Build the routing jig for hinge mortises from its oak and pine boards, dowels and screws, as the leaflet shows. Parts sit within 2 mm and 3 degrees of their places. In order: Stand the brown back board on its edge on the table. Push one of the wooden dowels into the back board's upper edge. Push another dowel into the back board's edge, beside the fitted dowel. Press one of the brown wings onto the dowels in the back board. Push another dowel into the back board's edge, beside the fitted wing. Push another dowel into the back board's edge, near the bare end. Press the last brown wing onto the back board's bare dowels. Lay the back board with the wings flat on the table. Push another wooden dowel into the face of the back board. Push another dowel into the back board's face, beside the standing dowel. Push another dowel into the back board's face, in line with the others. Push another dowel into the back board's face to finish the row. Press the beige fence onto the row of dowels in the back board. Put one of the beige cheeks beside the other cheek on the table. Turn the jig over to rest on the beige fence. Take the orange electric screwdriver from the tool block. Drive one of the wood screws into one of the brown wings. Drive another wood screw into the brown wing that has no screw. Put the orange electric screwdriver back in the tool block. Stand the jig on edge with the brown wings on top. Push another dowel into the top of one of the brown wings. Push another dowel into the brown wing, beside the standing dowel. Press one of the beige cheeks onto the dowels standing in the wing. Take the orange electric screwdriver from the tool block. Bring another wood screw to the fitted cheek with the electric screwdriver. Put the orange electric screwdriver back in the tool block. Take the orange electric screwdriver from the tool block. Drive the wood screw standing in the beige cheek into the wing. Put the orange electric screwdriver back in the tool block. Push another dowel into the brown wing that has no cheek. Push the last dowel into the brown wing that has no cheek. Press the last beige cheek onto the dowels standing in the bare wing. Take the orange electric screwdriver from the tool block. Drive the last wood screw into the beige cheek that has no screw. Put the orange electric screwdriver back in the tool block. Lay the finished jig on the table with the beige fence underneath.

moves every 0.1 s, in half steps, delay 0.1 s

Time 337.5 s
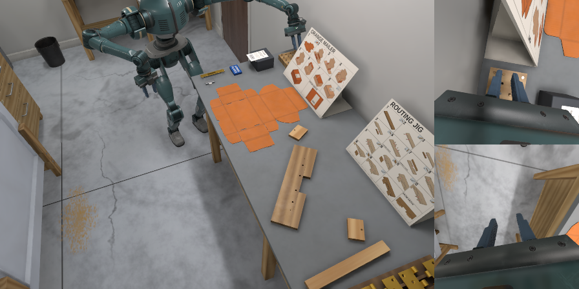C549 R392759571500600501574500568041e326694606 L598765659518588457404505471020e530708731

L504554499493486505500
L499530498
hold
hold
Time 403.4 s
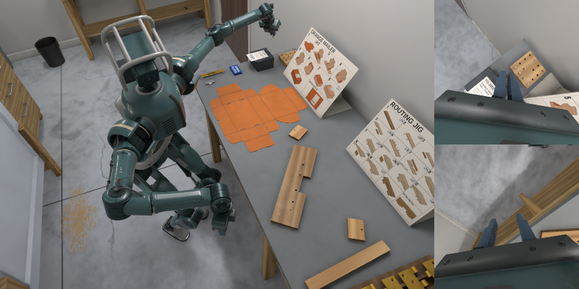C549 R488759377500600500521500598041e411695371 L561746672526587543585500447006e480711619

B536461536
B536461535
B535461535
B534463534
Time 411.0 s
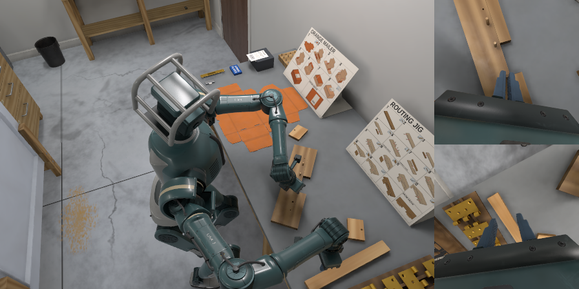C549 R563759346500600500486500599041e496695313 L560780433539587531562500421006e537711488

L501508497
L500514496
L499518496
L500516500
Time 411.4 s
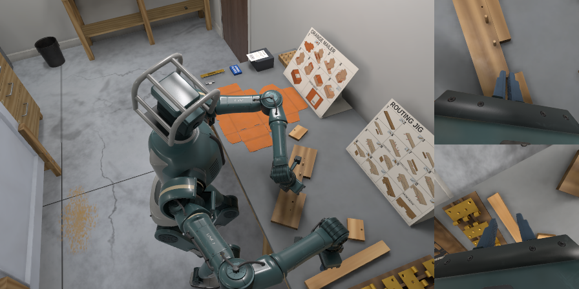C549 R563759346500600500486500599041e496695313 L561782432539587531562500421006e537712487

L501512502
L503508503
L503506503
L503506501
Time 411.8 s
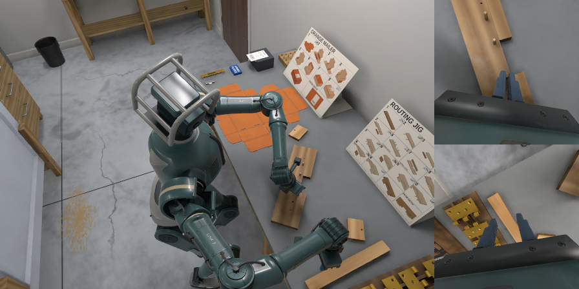C549 R563759346500600500486500599041e496695313 L561784433539587531562500421006e537713487

L500508500
L500508500
hold
hold
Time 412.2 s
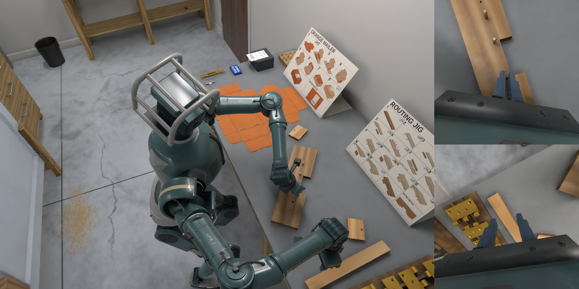C549 R563759346500600500486500599041e496695313 L561785433539587531562500421006e537714487

L502510499
L500514500
L500518500
L503520501
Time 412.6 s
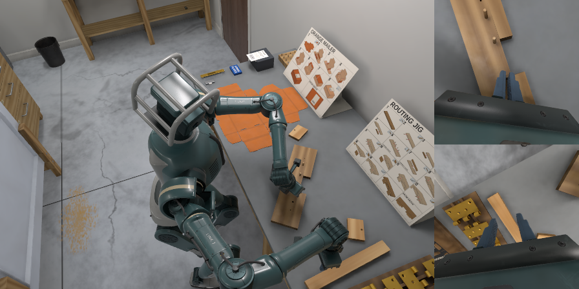C549 R563759347500600500486500599041e496695313 L561786433539587531562500421006e537714487

L503522501
L503524501
L503524501
L503520501
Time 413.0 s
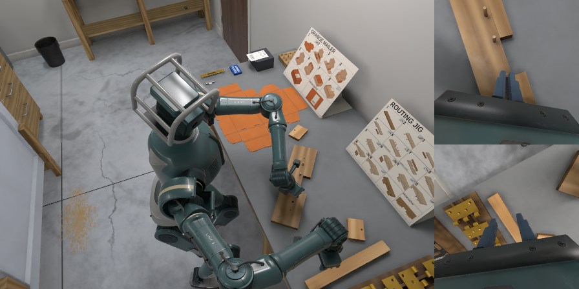C549 R562759347500600500486500599041e496695313 L561787432540586531562500421006e537715487

L503512501
L503504501
hold
L503502501
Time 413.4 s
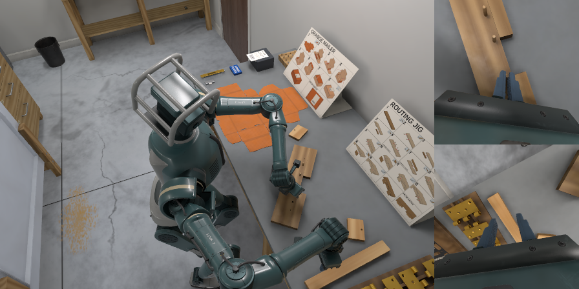C549 R563759346500600500486500599041e496695313 L561787432539587531562500421006e537715487

hold
hold
L503500501499500498514
hold
hold
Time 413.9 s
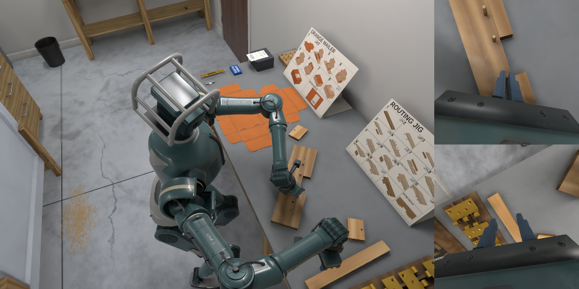C549 R563759346500600500486500599041e496695313 L561787433539587530562500421007e537715487

hold
L497498499
L498480501
L498466501499500503500
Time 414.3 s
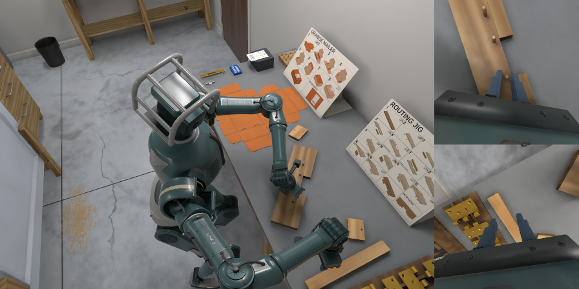C549 R563759346500600500486500599041e496695313 L561787433539587530562500421020e537715487

L496472506492500512500
L493488509483500522500
L490498514480500527500
L490500512480500527500
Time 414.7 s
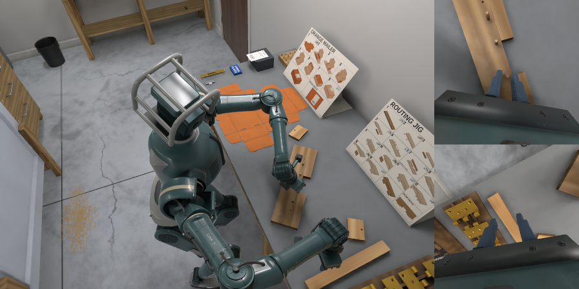C549 R563759346500600500486500599041e496695313 L560782434532591525562500421020e537713493

L492504507487500516500
L497510503
L498514501
L500516500
